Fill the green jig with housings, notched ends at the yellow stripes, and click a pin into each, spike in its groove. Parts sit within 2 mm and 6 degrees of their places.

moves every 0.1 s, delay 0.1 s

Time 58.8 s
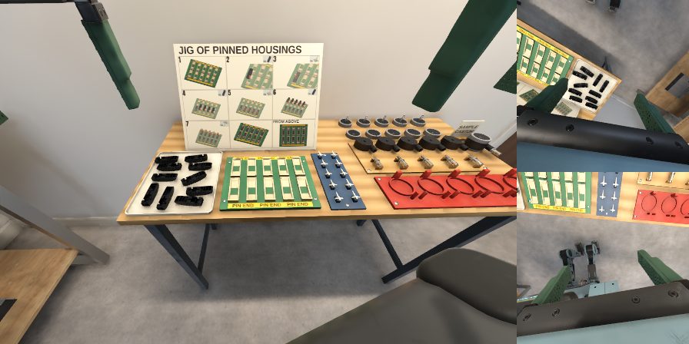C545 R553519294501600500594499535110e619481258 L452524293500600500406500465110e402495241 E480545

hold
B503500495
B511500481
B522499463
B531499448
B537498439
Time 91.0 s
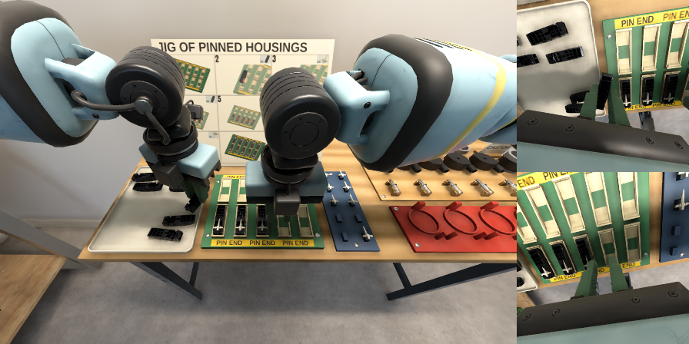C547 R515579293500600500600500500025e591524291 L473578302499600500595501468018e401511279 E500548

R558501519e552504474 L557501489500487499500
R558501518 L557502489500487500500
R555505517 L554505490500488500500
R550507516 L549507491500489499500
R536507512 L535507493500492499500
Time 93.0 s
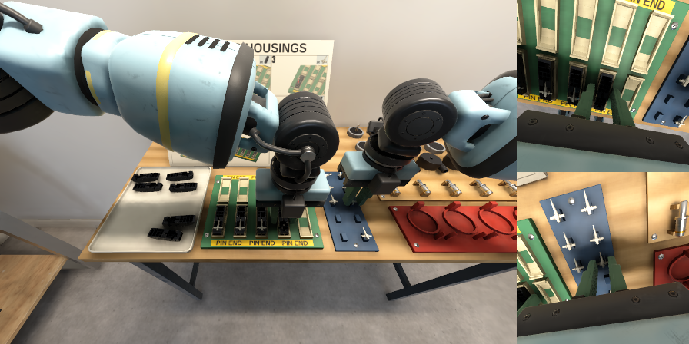C547 R556587307500600500600500500019e624534273 L514587296500600500600500502025e441512290 E500548

R500499500 L500499500
R500494500 L500494500
R499488500 L499488500500501500500
R494484498e497489502 L492484503500506500500
R487484495 L481484507500513500500
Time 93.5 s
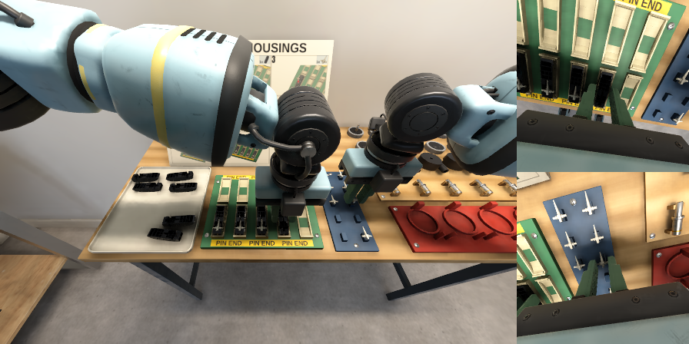C547 R556584307500600500600500500019e624533273 L514585295500600500600500501025e440511290 E500548

R476489490 L465490514500525500500
R466495486 L451496519500536500500
R461499485 L443499522500541500500e446511494
R459500484e471492520 L441500523500543500500e445519492
R460501483e469491519 L442500522500544500500e446533492
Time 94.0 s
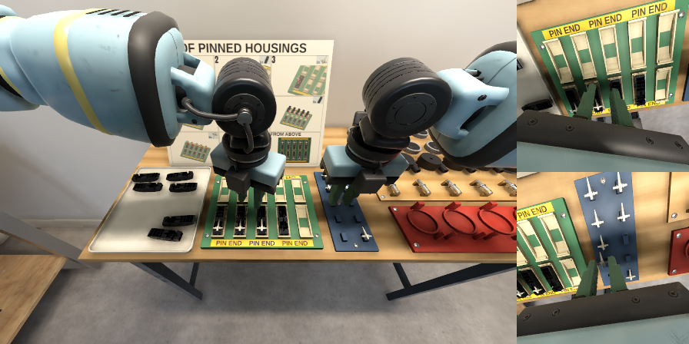C547 R542579301500600500600500500019e615528279 L494580303500600500588500453025e420513288 E500548

R460501484 L443501522500543500500e448541490
R461503484 L444503522500542501500e455532486
R462505485 L445505521500541501500e462518482
R470506487 L456506517500533501500
R481505492 L472505511500521500500
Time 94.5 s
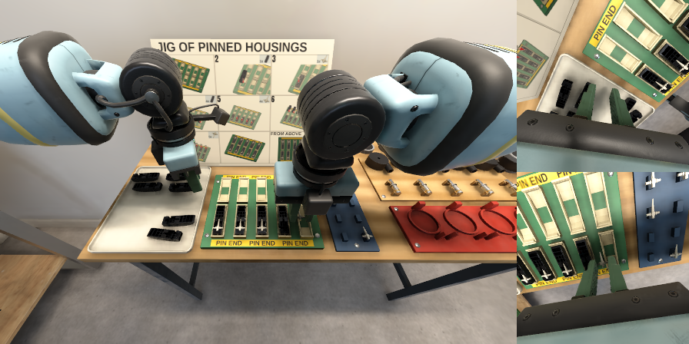C547 R519580292500600500600500500019e594524290 L460581315500600500523500403025e392529279 E500548

R491503496 L487503506500511500500
hold
R500500500
hold
L500500500
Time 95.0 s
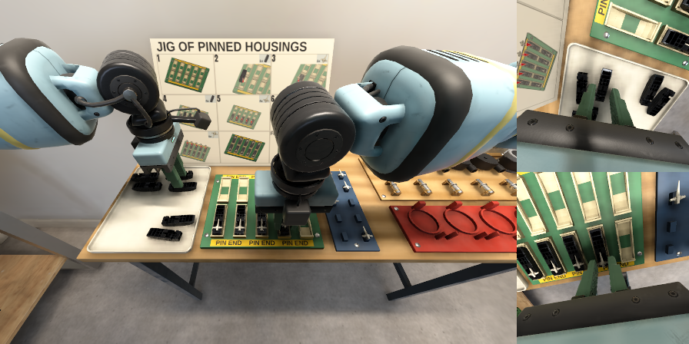C547 R515581290500600500600500500019e592525291 L455582317500600500509500400025e389530278 E500548

R500502500 L500505500
R500505501 L500512500
R500507501 L500514500
R500506501 L500512500
R500503500 L500508499
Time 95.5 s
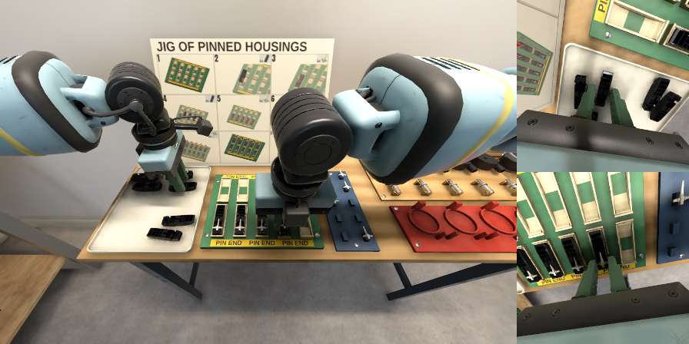C547 R516583290500600500600500500019e592526291 L455587317500600500509500400025e389532278 E500548

R500501499500500500506 L500503499500500500489
L500500500
R500500500
hold
L500500500500500500495
R500498500 L500494500
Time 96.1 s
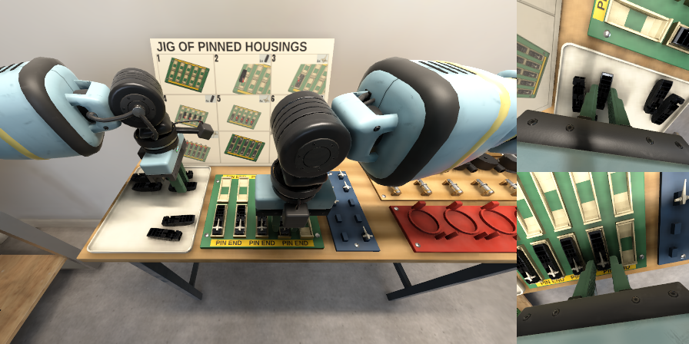C547 R516584290500600500600500500025e592526291 L455588317500600500509500400018e389533278 E500548

R500495500500500500475 L500485500
R500494500 L502478499501498500500
L505475498500496500500
L509481497500491500500e507486502
R500501500 L513491496500486500500
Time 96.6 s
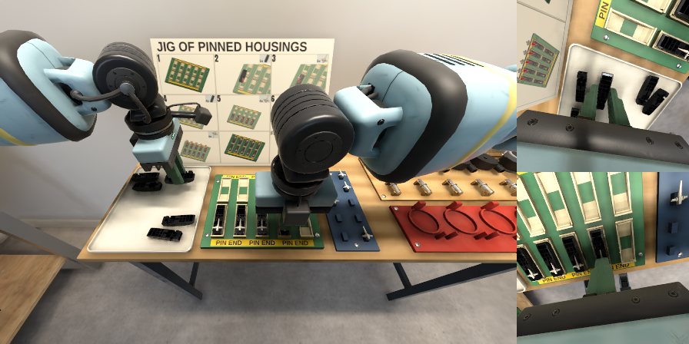C547 R516582290500600500600500500000e592525291 L457578316500600500516500401018e391528278 E500548

R500504500 L517499495500483500500
R500507500 L519501494499482500500
R500508500 L519500494500481500500
R500509500 L518500494500481500500
R500509500 L518500494500481500500
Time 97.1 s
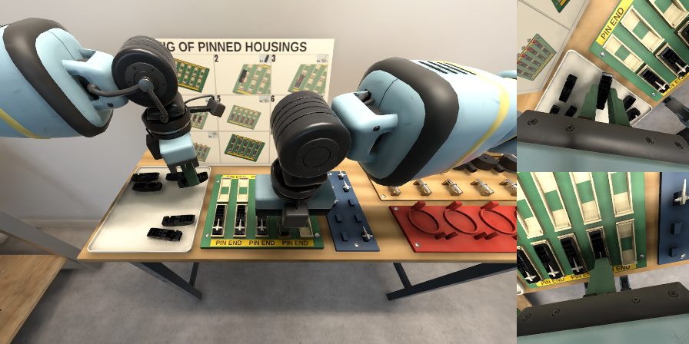C547 R515584290500600500600500500000e592527292 L467578313500600500548500412018e397525282 E500548

R501509500500500500500 L519501495500481500500
R501505500 L519501495500481500500
R501499500 L518500495500481500500
R503491502 L519500494500481499500
R506484505500500500525 L519500494500481499500
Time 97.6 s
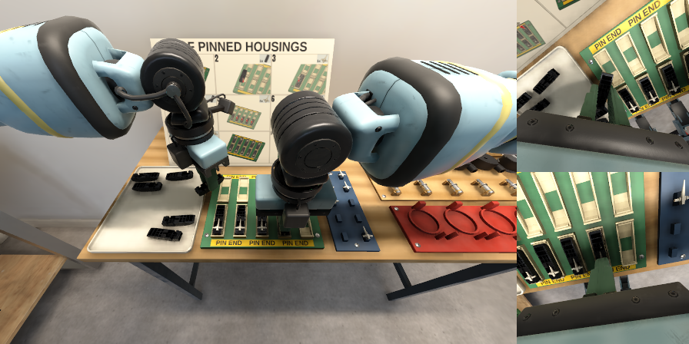C547 R516582290500600500600500500000e593526291 L477578310500600500576500435018e404524285 E500548

R516486514 L522500492500481500500e518493506
R527493525 L528500491500481500500e524490507
R538498534 L538500488500481500500
R544500539e533504484 L547500485500481500500
R546501541500499500500 L553500483500481500500
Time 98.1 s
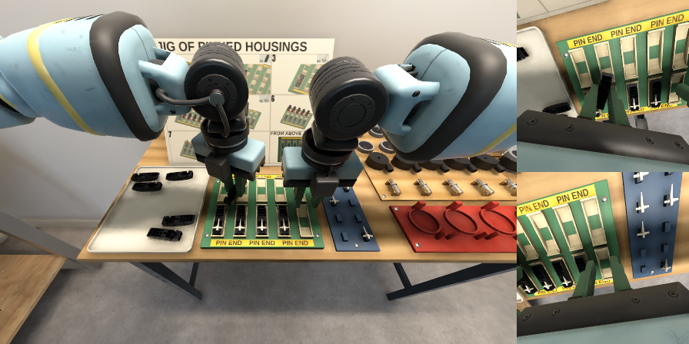C547 R532579304500600500600500500025e606526285 L495578305500600500594500465018e420520290 E500548

R546501541 L556501482500481500500
R544504540 L555504482500481500500
R542506538 L552507483500482499500
R532507529 L540508487500487499500
R521505518 L525506492500492499500
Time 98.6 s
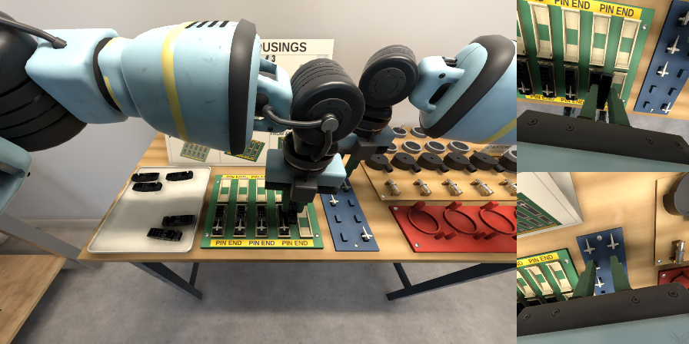C547 R552581323499600499600501501025e615530280 L520580297500600500600500495018e442519292 E500548

R510503509 L512503496500495499500
L504501498500498500500
hold
R499500500
hold
hold
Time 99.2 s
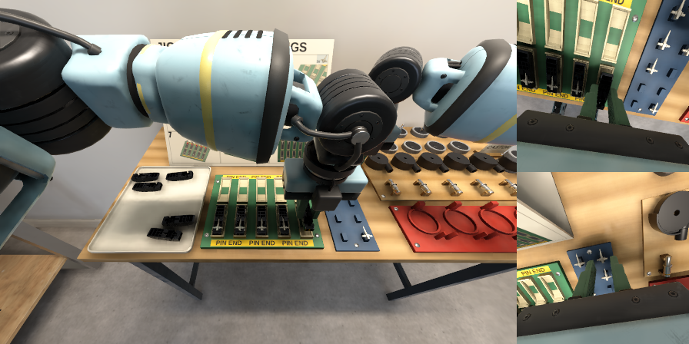C547 R556582327500600500600500501025e616532279 L525581295500600500600500501018e449519292 E500548

R499505500e501498499 L500507501
R499510499500501500500 L500514501500499500500
R499511499 L500515500
R499508500 L500511500
R500505500
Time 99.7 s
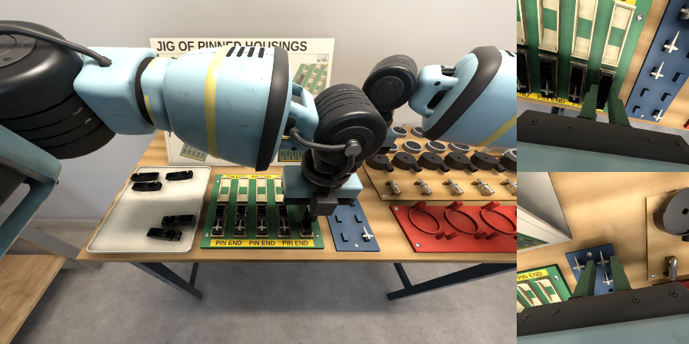C547 R556585326500600500600500500025e616532279 L525586295500600500600500501018e449522293 E500548

R500502500500500500491 L500502500500500500510
L500501500500500500507
hold
hold
R500499500500500500497 L500499500
R500494500 L500494500
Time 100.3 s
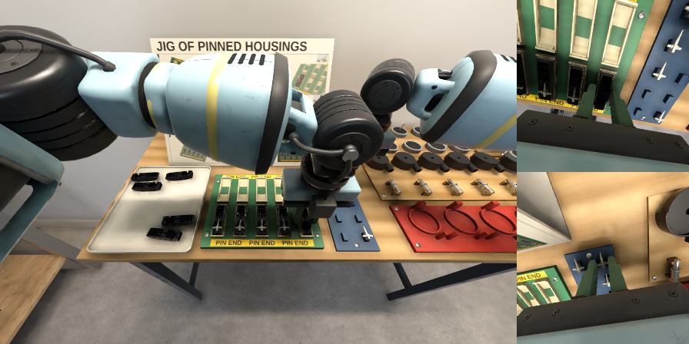C547 R556586326500600500600500500019e616532279 L525587295500600500600500501025e450522293 E500548

R500488500 L499488501
R497483497 L493485503500504500500e493489498
R494483492 L484485506500509500500
R488489485 L469489513500516500500
R483496479 L457496518500523500500
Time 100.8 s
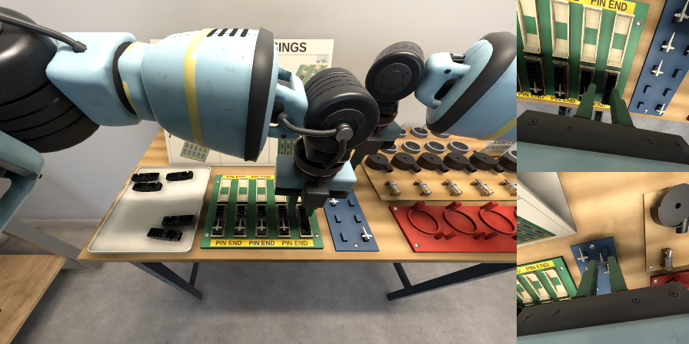C547 R553579323500600500600500500018e616529279 L518580298500600500599500488025e442519292 E500548

R479499476 L449499522500528500500
R478500474 L447500523500530500500
R479500473 L446499523500530500500
R479500473e492494504 L445500523500530500500
R478500473 L446500523500530501500
